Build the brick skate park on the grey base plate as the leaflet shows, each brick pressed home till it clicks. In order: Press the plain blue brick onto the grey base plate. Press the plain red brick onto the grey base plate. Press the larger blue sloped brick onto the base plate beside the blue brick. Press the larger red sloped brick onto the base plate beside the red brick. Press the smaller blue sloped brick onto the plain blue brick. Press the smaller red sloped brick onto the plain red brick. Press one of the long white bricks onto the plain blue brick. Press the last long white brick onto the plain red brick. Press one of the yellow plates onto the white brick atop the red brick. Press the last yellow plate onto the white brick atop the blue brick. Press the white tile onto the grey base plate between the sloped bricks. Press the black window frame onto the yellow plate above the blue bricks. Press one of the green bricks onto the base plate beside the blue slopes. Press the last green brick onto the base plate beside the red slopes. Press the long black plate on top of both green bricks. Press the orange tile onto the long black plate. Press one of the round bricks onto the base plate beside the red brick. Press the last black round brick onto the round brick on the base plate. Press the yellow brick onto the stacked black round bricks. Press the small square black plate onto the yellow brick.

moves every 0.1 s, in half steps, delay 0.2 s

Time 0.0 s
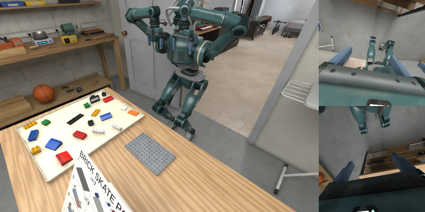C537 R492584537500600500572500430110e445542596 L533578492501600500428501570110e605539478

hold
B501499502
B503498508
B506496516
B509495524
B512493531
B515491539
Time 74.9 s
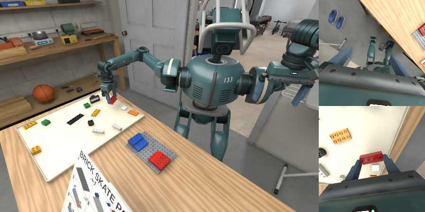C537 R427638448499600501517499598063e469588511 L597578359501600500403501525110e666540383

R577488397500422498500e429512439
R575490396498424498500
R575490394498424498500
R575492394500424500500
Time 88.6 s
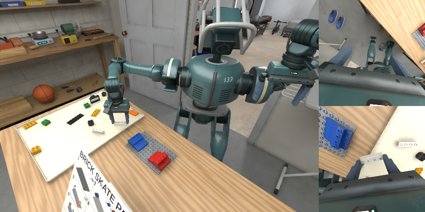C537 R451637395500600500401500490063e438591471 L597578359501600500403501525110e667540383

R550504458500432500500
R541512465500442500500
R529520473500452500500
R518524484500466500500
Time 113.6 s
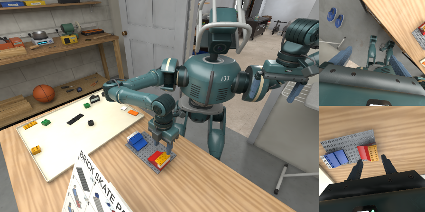C537 R503629351500600498576499435054e447591401 L595578365501600500403501523110e664540390

B475467522
B473464524
B472463525
B472462526
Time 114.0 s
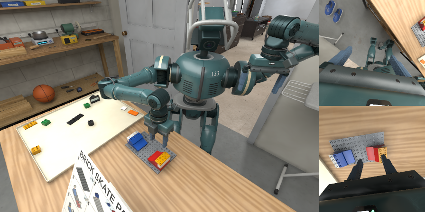C537 R499629360500600498579499439054e440591406 L590578379501600500401501517110e657540409

B473463525
B473463525
B474465524
B476468522
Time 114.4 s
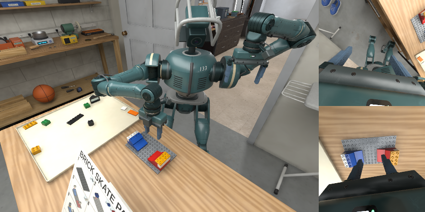C537 R493629370500600498584499445054e430591412 L582578396501600500400501510110e647540431

B478472519
B481476517
B485480514
B488484511
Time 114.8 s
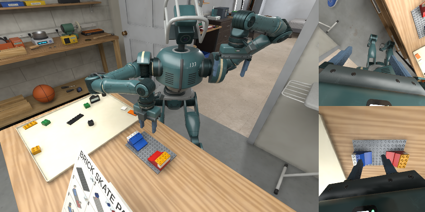C537 R486629379500600498587499451054e422591416 L574578411501600500400501503110e636540450

B492489507
B496495503
B496497503
B491494506
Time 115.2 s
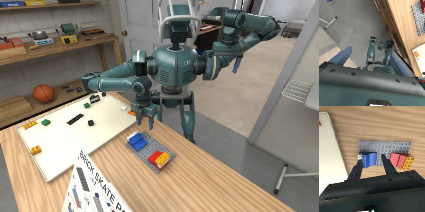C537 R483629383500600498589498454054e417591418 L570578418501600500400501500110e631540459

B483487512
B474480517
B467474522
B461470527
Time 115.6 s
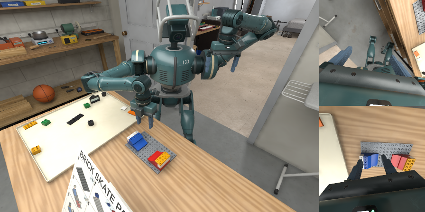C537 R483629386500600498590499456054e416591420 L568578423501600500400501498110e628540465

B457466530
B455464531
B454463532
B453463533
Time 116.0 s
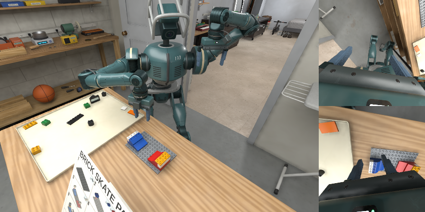C537 R478629399500600498593499463054e409591428 L561578442500600500401501490110e617540489

B455465531
B459468528
B464472525
B470476522
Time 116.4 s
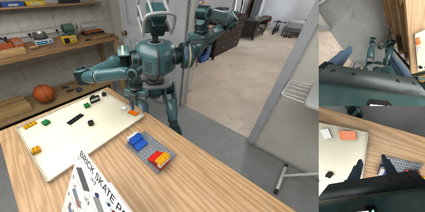C537 R471629415501600498596499472054e400591437 L549578466501600500402501480110e601540518

B477482516
B485488510
B493495505
hold
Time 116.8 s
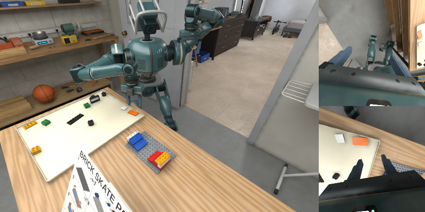C537 R465629425501600498598498478054e393591442 L540578481501600500403501474110e589540536

hold
hold
hold
hold
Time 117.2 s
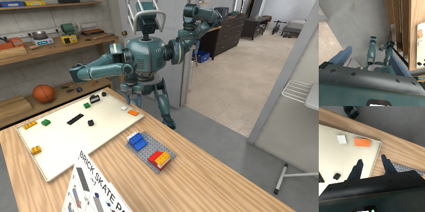C537 R465629426501600498598499479054e392591443 L539578483501600500404501473110e587540538

hold
R490494499500504500523
R478490497500510500500
R458490495500516500500
R438492492500522500500
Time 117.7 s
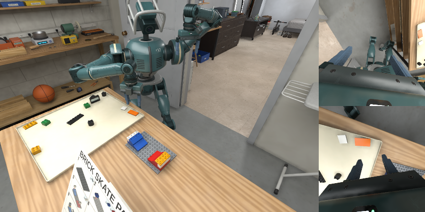C537 R463629426501600498597499477062e391591443 L539578483501600500404501473110e587540538

R417494490500532500500
R401496490500538500500
R387500488502542500500
R379504487502544500500
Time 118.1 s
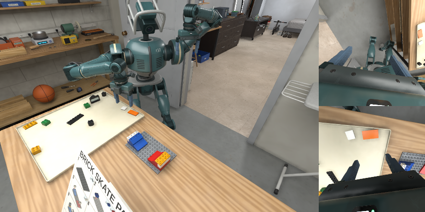C537 R449627424501600498591498459077e381591448 L539578483500600500404501473110e587540538

R375506487502546502500
R375506487500546502500
R373506484500548500500
R375508485500548500500
